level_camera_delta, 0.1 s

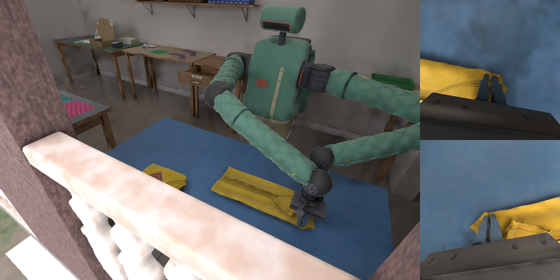R 350 707 504, 0 100 0, -86 0 51, 4. L 417 707 629, 0 100 0, 87 0 -50, 7. Base. Camera 725, 1 56 83, 100 -1 0

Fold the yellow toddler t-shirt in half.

R500498501500500499499 L500499501500500500499 B500500500
